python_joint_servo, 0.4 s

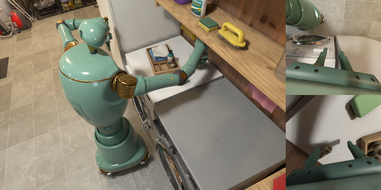R joints 79 27 -46 50 97 -113 1, 671 -295 911, 13 16 -98, -75 66 0, 88. L joints 121 76 -108 130 131 -109 53, 378 327 975, 0 0 -100, 56 83 0, 39. Torso joints 278. Base. Camera -267 -780 1831, 41 50 -77, 68 -72 -10
right.servo_j([1.382, 0.467, -0.803, 0.871, 1.701, -1.971, 0.024])
right.gripper.move(0.088)
left.servo_j([2.118, 1.326, -1.883, 2.262, 2.278, -1.894, 0.932])
left.gripper.move(0.039)
torso.move(0.278)
base.move(0.000, 0.000, 0.000)

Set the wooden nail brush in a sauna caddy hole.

right.servo_j([1.385, 0.461, -0.847, 0.912, 1.600, -1.913, 0.558])
right.gripper.move(0.079)
